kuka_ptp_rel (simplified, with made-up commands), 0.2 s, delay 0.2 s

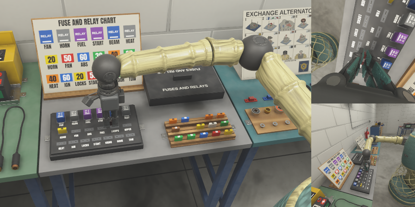R joints 97 19 88 90 97 90 7, 760 88 901, -1 0 -100, 90 -43 -1, 8. Torso joints 526. Base. Camera 109 450 1747, 53 -46 -71, -60 -79 6

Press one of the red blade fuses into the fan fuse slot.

PTP_REL {A1 -0.78, A2 -4.75, A3 0.34, A4 -7.60, A5 -0.53, A6 0.37, A7 -2.79}
GRIP(0.0)
SET_torso({t1 -2.3})
